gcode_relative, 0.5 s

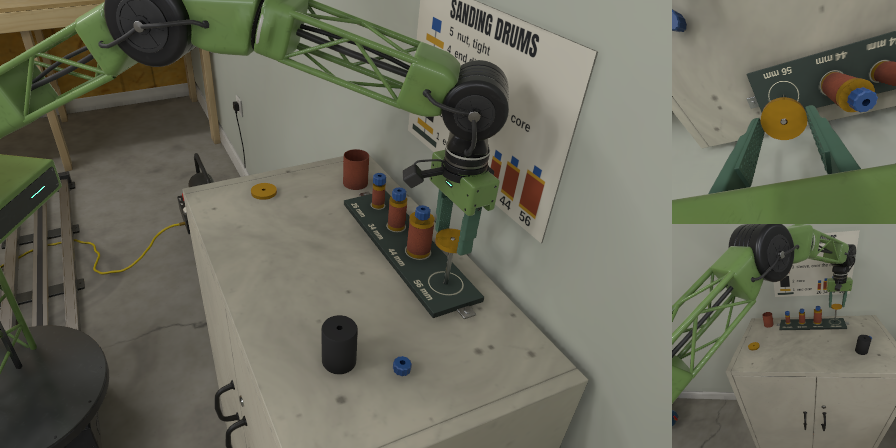R 1119 -74 107, 0 0 -100, -55 84 0, 55. Base. Camera 1049 -810 656, -13 80 -59, 98 17 1

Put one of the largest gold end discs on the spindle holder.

G91 G1 X-0.2 Y-0.2 Z-42.4 A0.0 B0.0 C0.0 S45.3
